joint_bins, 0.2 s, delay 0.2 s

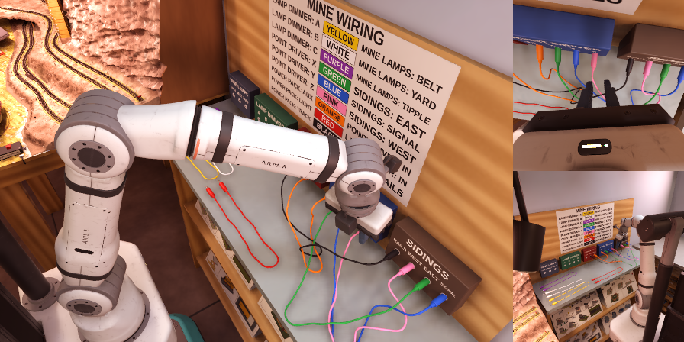R joints 30 14 94 11 62 -47, 545 -236 119, 24 6 -97, 22 -97 0, 21. Torso joints 311. Camera 150 -527 727, 36 62 -69, 86 -52 -2

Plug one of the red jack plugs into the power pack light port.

115 116 145 132 128 103 48 128
